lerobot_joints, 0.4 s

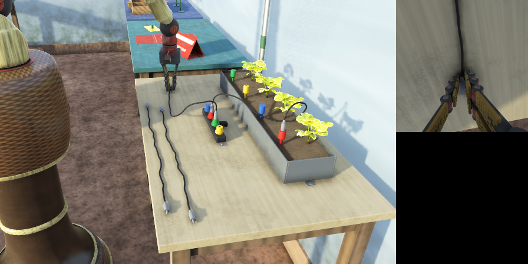R joints -8 58 10 82 8 27 -56, 697 111 21, 4 7 -100, -84 55 1, 13. Torso joints 361. Base. Camera -36 -1260 670, 47 73 -50, 84 -54 2
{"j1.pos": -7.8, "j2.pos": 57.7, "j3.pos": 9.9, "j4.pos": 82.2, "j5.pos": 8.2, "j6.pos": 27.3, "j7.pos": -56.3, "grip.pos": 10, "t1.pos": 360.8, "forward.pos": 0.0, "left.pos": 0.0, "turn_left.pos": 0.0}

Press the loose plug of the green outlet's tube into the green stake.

{"j1.pos": -7.7, "j2.pos": 56.3, "j3.pos": 9.7, "j4.pos": 82.9, "j5.pos": 8.0, "j6.pos": 28.1, "j7.pos": -56.2, "grip.pos": 0, "t1.pos": 360.7, "forward.pos": -0.1, "left.pos": 0.0, "turn_left.pos": 0.0}
